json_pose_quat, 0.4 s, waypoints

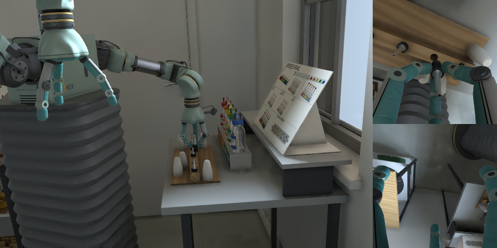R 378 -359 400, 0 0 -100, 0 100 0, 142, tips 0 -82 147, 71 41 147, -71 41 147. L 436 215 116, 0 0 -100, 95 -31 0, 18, tips 0 20 145, 12 -7 145, -15 -8 145. Base. Camera 828 -875 516, -35 90 -27, 94 34 -7
{"right": {"position": [0.378, -0.359, 0.400], "rotation": [0.001, 0.000, -1.000, -0.001], "gripper": 0.142, "thumb": [0.000, -0.082, 0.147], "index": [0.071, 0.041, 0.147], "middle": [-0.071, 0.041, 0.147]}, "left": {"position": [0.436, 0.215, 0.116], "rotation": [0.002, 0.808, 0.589, 0.001], "gripper": 0.018, "thumb": [0.000, 0.020, 0.145], "index": [0.012, -0.007, 0.145], "middle": [-0.015, -0.008, 0.145]}, "base": [0.000, 0.000, 0.000]}

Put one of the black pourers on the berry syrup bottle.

{"right": {"rotation": [0.000, 0.000, -1.000, -0.001]}, "left": {"position": [0.504, 0.255, 0.213], "rotation": [0.002, 0.834, 0.551, 0.001], "gripper": 0.003, "thumb": [0.000, 0.015, 0.143], "index": [0.005, -0.003, 0.141], "middle": [-0.009, -0.005, 0.142]}}
